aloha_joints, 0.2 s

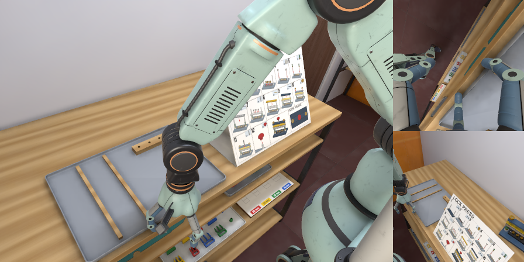R joints -55 38 113 -6 28 59, 242 378 20, -3 0 -100, 100 3 -3, 99, tips 0 -58 147, 50 29 147, -50 29 147. Torso joints 309. Base. Camera -32 601 612, 57 -52 -64, -61 -79 9
[-0.961, 0.664, 1.968, -0.106, 0.481, 1.024, 0.70, 0.000, -0.058, 0.147, 0.050, 0.029, 0.147, -0.050, 0.029, 0.147, 0.309, 0.000, 0.000, 0.000]

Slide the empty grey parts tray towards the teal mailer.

[-0.945, 0.675, 1.957, -0.105, 0.476, 1.008, 0.70, 0.000, -0.058, 0.147, 0.050, 0.029, 0.147, -0.050, 0.029, 0.147, 0.309, 0.000, 0.000, 0.000]
